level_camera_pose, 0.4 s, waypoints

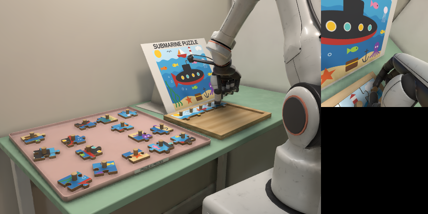R 243 355 1180, 2 100 1, 36 -2 93, 3, tips 24 49 154, 26 82 156, 9 64 89, -14 60 80, -31 60 72. Base. Camera 374, 0 30 95, 100 1 0
R561589545502600501536498593003t500500500i500500500m500500500r500500500l500500500 B500500500

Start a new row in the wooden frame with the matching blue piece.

R560584544502600501539498592009t500496500i499504500m500500504r500500501l500500502
